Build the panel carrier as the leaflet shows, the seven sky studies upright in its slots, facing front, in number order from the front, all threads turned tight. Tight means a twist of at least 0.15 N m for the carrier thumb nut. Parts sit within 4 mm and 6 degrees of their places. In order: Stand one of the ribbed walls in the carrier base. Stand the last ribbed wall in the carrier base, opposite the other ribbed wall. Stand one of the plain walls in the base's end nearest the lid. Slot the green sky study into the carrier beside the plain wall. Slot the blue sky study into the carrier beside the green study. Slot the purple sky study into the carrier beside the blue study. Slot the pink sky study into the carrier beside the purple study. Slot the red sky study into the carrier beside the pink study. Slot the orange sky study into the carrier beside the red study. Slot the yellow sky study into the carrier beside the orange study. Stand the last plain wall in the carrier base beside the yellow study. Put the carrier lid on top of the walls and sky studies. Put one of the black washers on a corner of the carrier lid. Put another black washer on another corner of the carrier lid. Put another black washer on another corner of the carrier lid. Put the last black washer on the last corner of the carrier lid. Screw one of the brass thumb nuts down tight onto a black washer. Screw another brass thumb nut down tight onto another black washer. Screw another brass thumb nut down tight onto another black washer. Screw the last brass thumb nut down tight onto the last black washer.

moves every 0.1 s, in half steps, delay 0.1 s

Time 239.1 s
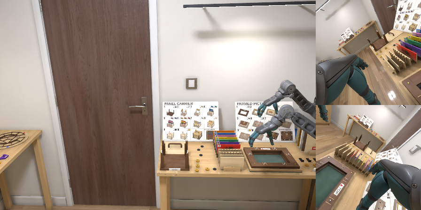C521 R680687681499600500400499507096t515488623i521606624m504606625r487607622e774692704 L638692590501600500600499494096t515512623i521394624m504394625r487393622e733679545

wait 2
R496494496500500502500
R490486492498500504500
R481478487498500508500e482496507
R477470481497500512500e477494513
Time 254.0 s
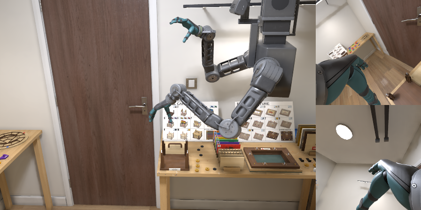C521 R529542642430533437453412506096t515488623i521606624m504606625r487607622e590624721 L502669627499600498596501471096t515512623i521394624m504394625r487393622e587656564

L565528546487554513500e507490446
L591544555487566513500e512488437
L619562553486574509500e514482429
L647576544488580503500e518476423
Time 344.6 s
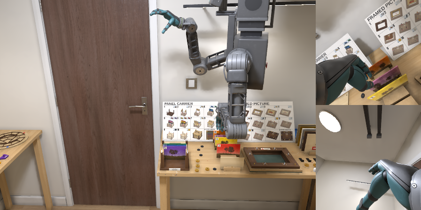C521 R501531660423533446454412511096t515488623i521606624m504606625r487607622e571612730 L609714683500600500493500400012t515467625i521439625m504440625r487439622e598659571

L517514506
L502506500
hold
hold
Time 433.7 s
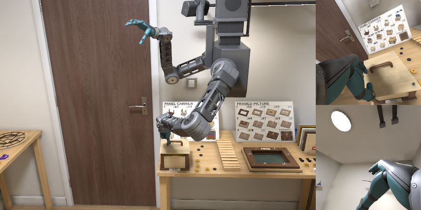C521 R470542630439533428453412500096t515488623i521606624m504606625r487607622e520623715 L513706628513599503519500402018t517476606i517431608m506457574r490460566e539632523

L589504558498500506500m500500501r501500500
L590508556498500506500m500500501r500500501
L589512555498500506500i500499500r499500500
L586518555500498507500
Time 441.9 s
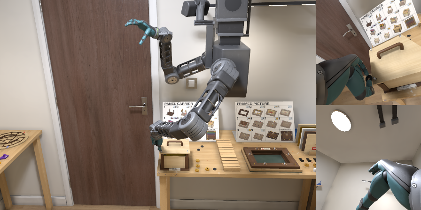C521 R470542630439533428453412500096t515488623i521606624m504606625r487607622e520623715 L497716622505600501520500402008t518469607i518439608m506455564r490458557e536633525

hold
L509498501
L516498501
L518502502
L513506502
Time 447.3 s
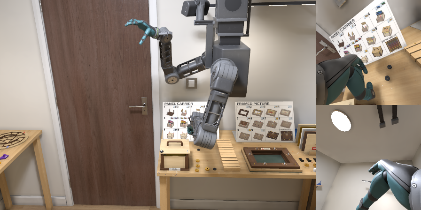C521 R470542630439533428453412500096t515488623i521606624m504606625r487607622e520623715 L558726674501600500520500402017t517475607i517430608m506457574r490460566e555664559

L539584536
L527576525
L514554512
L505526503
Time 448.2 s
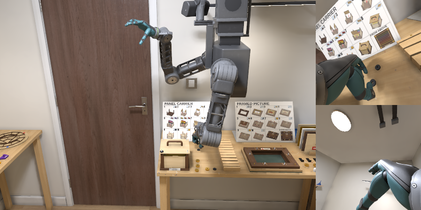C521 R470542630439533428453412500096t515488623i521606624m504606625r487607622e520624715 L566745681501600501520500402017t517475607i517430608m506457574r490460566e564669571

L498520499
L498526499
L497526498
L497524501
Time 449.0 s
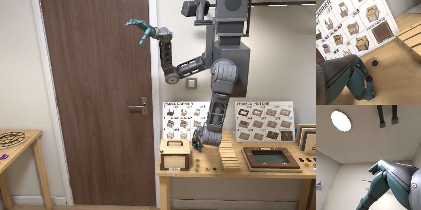C521 R470542630439533428453412500096t515488623i521606624m504606625r487607622e520624715 L565753681500600500520500402017t517475607i517430608m506457574r490460566e565670573

hold
Lt500495500i500506500
hold
Li501506500
Li501506500
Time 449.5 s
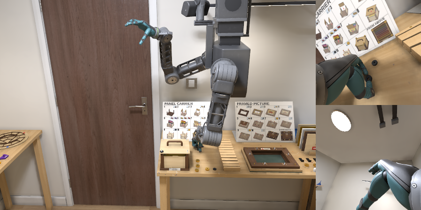C521 R470542630439533428453412500096t515488623i521606624m504606625r487607622e520624715 L565753680500600500520500402010t517471607i518436608m506457574r490460566e565670573

Li501506500
Lt501498500i501506500
L498502499t500500499i500502498
Lt500497498i500503497m500500497r500500497
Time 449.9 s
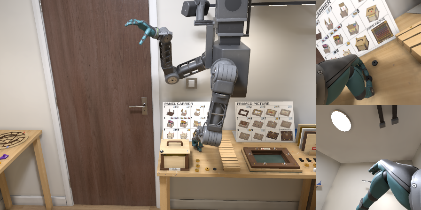C521 R470542630439533428453412500096t515488623i521606624m504606625r487607622e520624715 L565752681500600500520500402008t517471607i518440609m506457574r490460566e565670573

hold
L500502500t500496499i501506498m500500497
Lm500500497r500500497
hold
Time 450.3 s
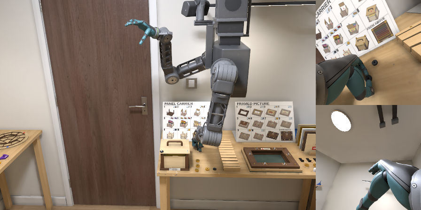C521 R470542630439533428453412500096t515488623i521606624m504606625r487607622e520624715 L565753680500600500520500402007t518470606i518439609m506457571r490460563e565670573

Lm500500497r500500497
hold
Lt500497498i501506497m500500497r500499497
hold
hold
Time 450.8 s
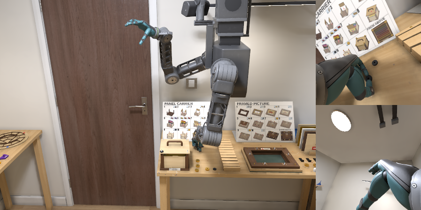C521 R470542630439533428453412500096t515488623i521606624m504606625r487607622e520624715 L565752680500600500520500402007t518470607i518439609m506456567r490459559e565670573

L500498500m500499498r500499499
L501492498
L500484500
L500480500
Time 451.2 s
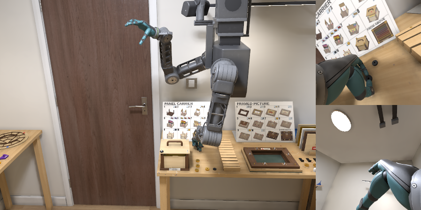C521 R470542630439533428453412500096t515488623i521606624m504606625r487607622e520624715 L565751680500600500520500402008t518470607i518439609m506456564r490458558e565670572

L501478503
L500474500
L489450498
L477426494
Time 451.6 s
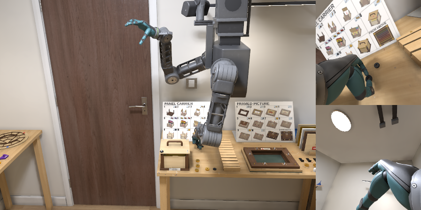C521 R470542630439533428453412500096t515488623i521606624m504606625r487607622e520624715 L565747680500600500520500402008t518470607i518439609m506455564r490458557e565669571

L465410491
L457406488e456484473
L445406485498500499500e447480474
L434414480499500497500e445476475
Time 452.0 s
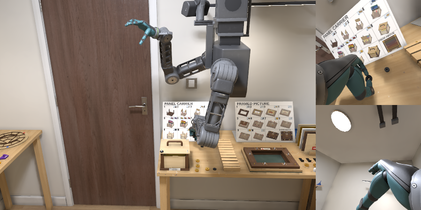C521 R470542630439533428453412500096t515488623i521606624m504606625r487607622e520624715 L559729679500600500520500402008t518470607i518439609m506455564r490458557e558667566

L424434477
L411456474499500497500
L401476472499500497500
L395488470
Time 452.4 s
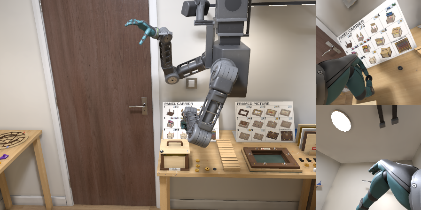C521 R470542630439533428453412500096t515488623i521606624m504606625r487607622e520624715 L543715674501600500520500402008t518470607i518439609m506455564r490458557e547662560

L393496469499500497500
L393498469
L390496470501500498500
L395500470501500498500
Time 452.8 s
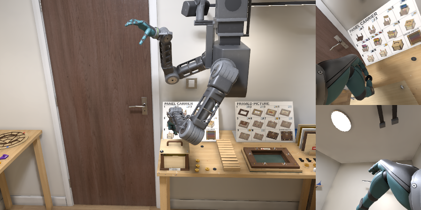C521 R470542630439533428453412500096t515488623i521606624m504606625r487607622e520624715 L520713668503600500520499402008t518470607i518439609m506455564r490458557e536655556

L409506475499500497500
L430514479499500497500t498497498i501507497
L460514488
L486510496
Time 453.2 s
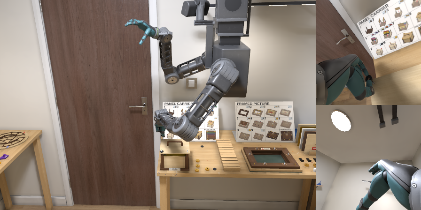C521 R470542630439533428453412500096t515488623i521606624m504606625r487607622e520624715 L501715662505600500519499402008t518470607i518439609m506455564r490458557e529649555

hold
L502504501
hold
hold
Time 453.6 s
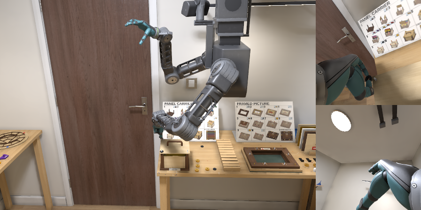C521 R470542630439533428453412500096t515488623i521606624m504606625r487607622e520623715 L499716661505600500520499402008t517470607i518439609m506455564r490458557e529649555

hold
L509500501
L516500501
L519504501
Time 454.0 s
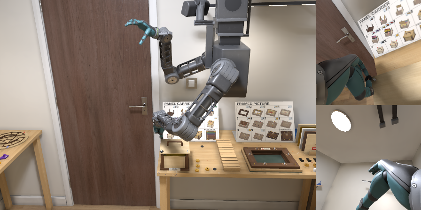C521 R470542630439533428453412500096t515488623i521606624m504606625r487607622e520623715 L500716662505600500520499402008t517470607i518439609m506455564r490458557e529649555

L514506500
L509504501
L504502501
hold
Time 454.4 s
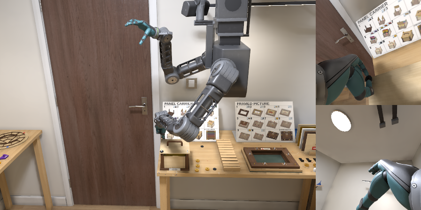C521 R470542630439533428453412500096t515488623i521606624m504606625r487607622e520623715 L503717662505600500520499402008t517470607i518439609m506455564r490458557e531650555

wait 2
L499504502
L499508502
L499510502
L500512500
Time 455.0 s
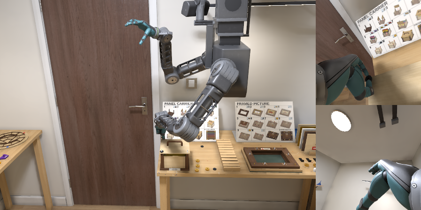C521 R470542630439533428453412500096t515488623i521606624m504606625r487607622e520623715 L503718662505600500520499402008t517470607i518439609m506455564r490458557e531650555

L500512500e497498501
L500512500
L500510500
L502510501
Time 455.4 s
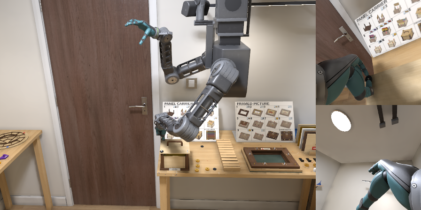C521 R470542630439533428453412500096t515488623i521606624m504606625r487607622e520624715 L503720662505600500520499402008t517470607i518439609m506455564r490458557e531650555

hold
L500500500
hold
hold
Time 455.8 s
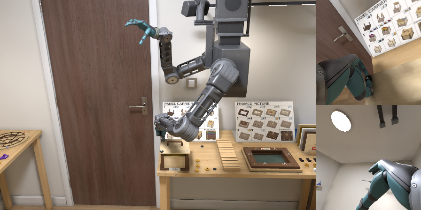C521 R470542630439533428453412500096t515488623i521606624m504606625r487607622e520623715 L503721662505600500520499402008t517469607i518439609m506455564r490458557e531651556

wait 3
Lt500498498i501506496
Lt500499499i501503498
Lt500501500i500499500
Lt500503500i500497500
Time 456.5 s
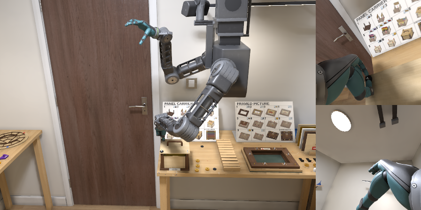C521 R470542630439533428453412500096t515488623i521606624m504606625r487607622e520623715 L503721662505600500520499402008t517470607i518439609m506455564r490458557e531651556

Lt499505500i499495500
Lt500505500i499492500m500501503r500501503
Li499494499m500500506r500501505
Li500497499m500500506r500501506
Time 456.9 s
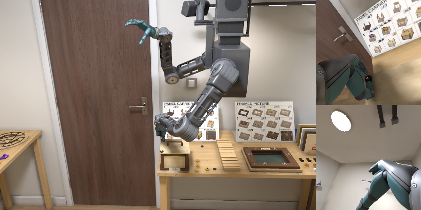C521 R470542630439533428453412500096t515488623i521606624m504606625r487607622e520623715 L503721662505600500520499402015t516474607i517434609m506456565r490458558e531651556

Lm500500506r500501505
L500498500
Lm500500503r500500502
L504474498
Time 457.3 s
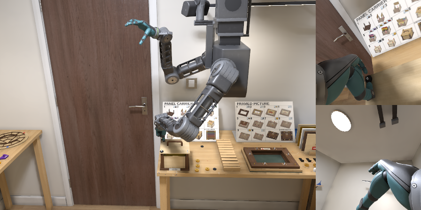C521 R470542630439533428453412500096t515488623i521606624m504606625r487607622e520623715 L503721662505600500520499402017t517475607i517431608m506456573r490460565e531651556

L512440493
L535434480
L565452464500500500500
L590474452500500500500
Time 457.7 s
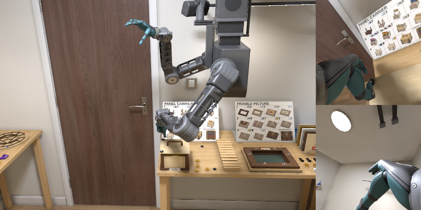C521 R469542630439533428453412500096t515488623i521606624m504606625r487607622e520624715 L508710659505600500520499402018t517476607i517431608m506456574r490459566e533649548

L595488448501500503500
L598498448
L600502449
L597512449500500500500
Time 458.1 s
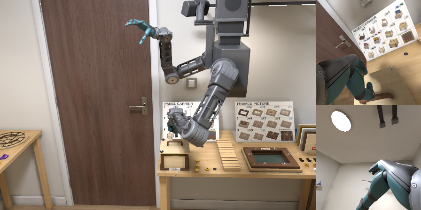C521 R470542630439533428453412500096t515488623i521606624m504606625r487607622e520623715 L526708650503600501520500402018t517476607i517431608m506456574r490459566e541649538

L594526450499500502500
L590542452499500502500
L585554456
L580562457
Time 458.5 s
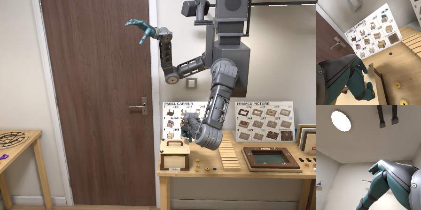C521 R470542630439533428453412500096t515488623i521606624m504606625r487607622e520623715 L548714638502600501520500402018t517476607i517431608m506456574r490459566e558647525

L580566457499500502500e554494476
L581568458
L578568459
L578568459501500503500
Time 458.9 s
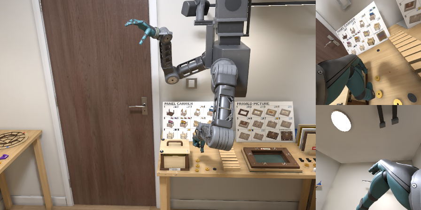C521 R470542630439533428453412500096t515488623i521606624m504606625r487607622e520623715 L565728629501600500520500402018t517476607i517431608m506456574r490459566e570646521

L578568459
L567564465
L548558475
L526540486
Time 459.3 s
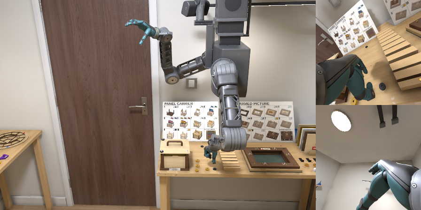C521 R470542630439533428453412500096t515488623i521606624m504606625r487607622e520623715 L580742621500600500520500402018t517476607i517431608m506456574r490459566e582647521

L512520493
hold
L497502501
hold
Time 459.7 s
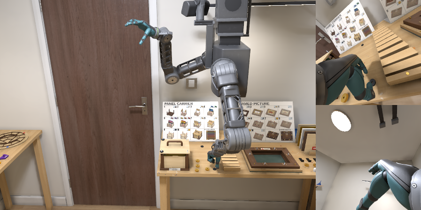C521 R470542630439533428453412500096t515488623i521606624m504606625r487607622e520623715 L582746620500600501520501402018t517476607i517431608m506456574r490459566e584647521

hold
L498514499
L498528499
L498532499
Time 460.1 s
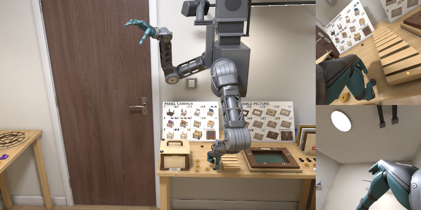C521 R470542630439533428453412500096t515488623i521606624m504606625r487607622e520623715 L582747620500600500520500402018t517476607i517431608m506456574r490459566e584648522

L500526500
L501516498
hold
L500500500
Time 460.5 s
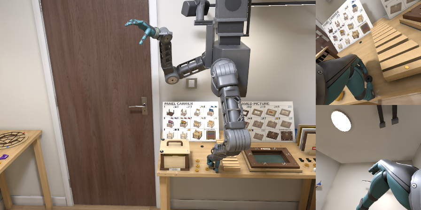C521 R470542630439533428453412500096t515488623i521606624m504606625r487607622e520623715 L582752620500600500520500402018t517476607i517431608m506456574r490459566e584650524

hold
Lt501495500i501505500
hold
Li500505500
Li500505500
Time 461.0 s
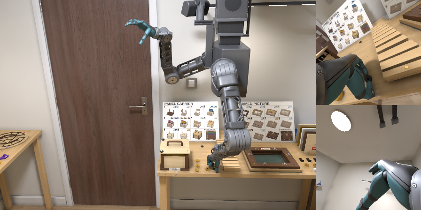C521 R470542630439533428453412500096t515488623i521606624m504606625r487607622e520623715 L582752620500600500520500402012t517472607i518434608m506456574r490459566e584650524

Lt500499499i500505500
Lt500498499i501505500
Lt500499500i500501500
Lt500499499i500502498m500500499
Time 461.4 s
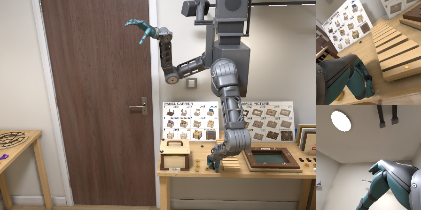C521 R470542630439533428453412500096t515488623i521606624m504606625r487607622e520623715 L582752620500600500520500402008t518471606i518439608m507456574r490459566e584650524

L500502500t500497498i500503497m500500497r500500497
Li501504498
Lt500497499i501505498m500500497
L500502500m500500497r500500497
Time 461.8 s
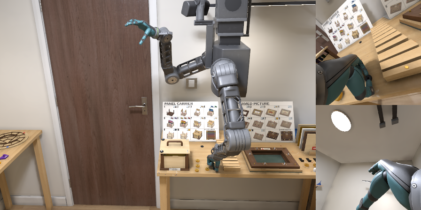C521 R470542630439533428453412500096t515488623i521606624m504606625r487607622e520623715 L582752620500600500520500402008t518469606i518438608m507456571r490459563e584650524

Li501506498m500500497
Lm500500497r500500497
L500502500
Lm500500497r500499498
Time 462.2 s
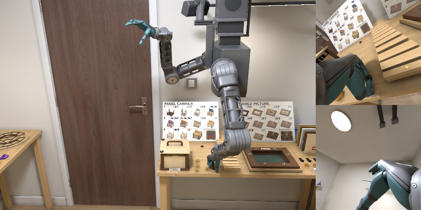C521 R470542630439533428453412500096t515488623i521606624m504606625r487607622e520623715 L582752620500600500520500402008t518469606i518438608m507456567r490459560e584650524

hold
hold
L500496500r500499499
L500490500
